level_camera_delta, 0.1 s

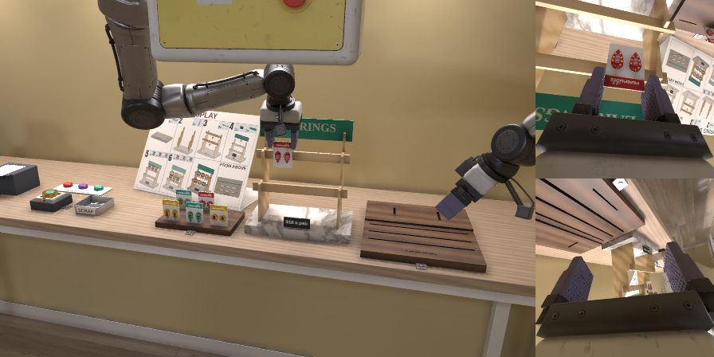R 399 353 875, -44 82 37, -64 0 -77, 94. L 39 276 1101, 7 94 34, -98 -1 22, 49. Base. Camera 508, 0 32 95, 100 0 0

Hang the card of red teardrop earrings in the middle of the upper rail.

R500500500 L542496506500500500496
